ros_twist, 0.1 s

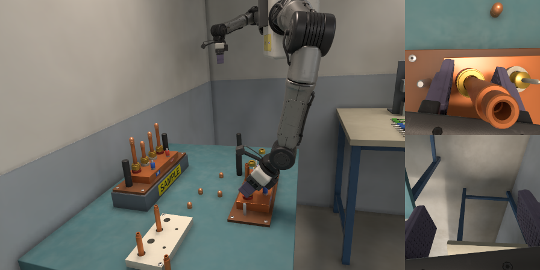R 308 -399 428, 0 0 -100, 0 -100 0, 94. L 235 530 74, 59 -28 -76, -43 -90 0, 41. Base. Camera 291 1345 519, 9 -95 -30, -99 -7 -8

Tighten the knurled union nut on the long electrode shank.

right_twist: {linear: {x: 0.000, y: 0.000, z: 0.000}, angular: {x: 0.00, y: 0.00, z: 0.00}}
right_gripper: {position: 0.094}
left_twist: {linear: {x: 0.002, y: 0.000, z: 0.000}, angular: {x: 0.00, y: 0.00, z: 1.12}}
left_gripper: {position: 0.041}
cmd_vel: {linear: {x: 0.000, y: 0.000}, angular: {z: 0.00}}
